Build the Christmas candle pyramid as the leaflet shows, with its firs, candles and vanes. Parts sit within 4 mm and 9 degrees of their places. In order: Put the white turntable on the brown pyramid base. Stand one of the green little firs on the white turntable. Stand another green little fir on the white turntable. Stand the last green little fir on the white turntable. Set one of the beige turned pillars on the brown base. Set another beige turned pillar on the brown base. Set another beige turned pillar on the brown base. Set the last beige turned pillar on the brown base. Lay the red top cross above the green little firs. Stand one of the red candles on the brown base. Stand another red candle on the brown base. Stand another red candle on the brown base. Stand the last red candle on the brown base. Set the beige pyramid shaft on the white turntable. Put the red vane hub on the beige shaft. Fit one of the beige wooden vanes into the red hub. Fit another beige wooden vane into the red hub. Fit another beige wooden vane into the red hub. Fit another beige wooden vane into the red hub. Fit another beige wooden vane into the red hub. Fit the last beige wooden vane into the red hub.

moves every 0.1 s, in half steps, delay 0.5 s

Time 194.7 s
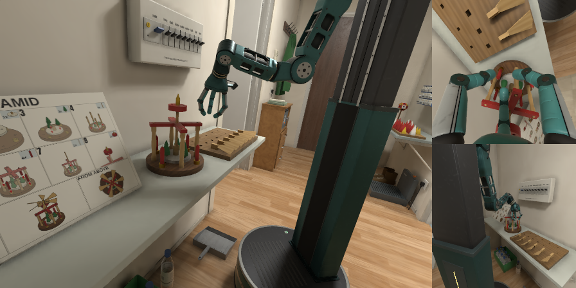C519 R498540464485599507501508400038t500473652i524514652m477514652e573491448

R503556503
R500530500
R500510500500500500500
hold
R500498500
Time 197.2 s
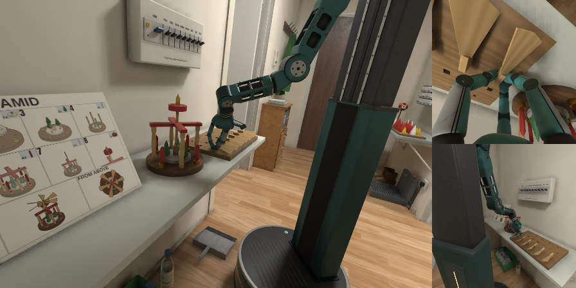C519 R506576473478597512453500412009t500478653i507504654m493504654e569490451

R497442499499496498500
R493424499498488496500m513492491
R490408498498478494500
R484398494499464494500
R477398492499452494500
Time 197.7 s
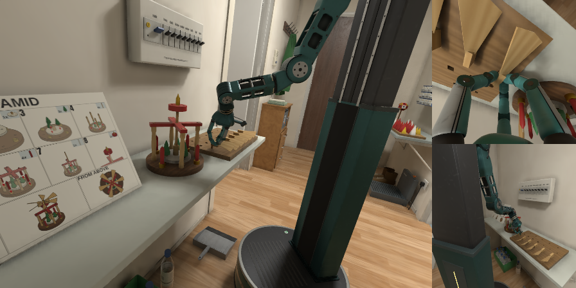C519 R506571473478597512453500412006t500480653i506503652m494504652e571490451

R474404490501444493500
R471410489502440495500
R471416489502438495500
R471420489501438497500
R471424489501438497500
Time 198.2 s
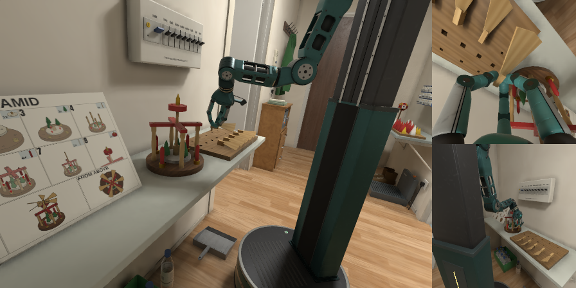C519 R504549472480598506472500404006t500480653i506503652m494503652e576491451

R474428490500438500500
R474432490500438500500
R473436488498438501500
R471450489498442501500
R474472491497444503500
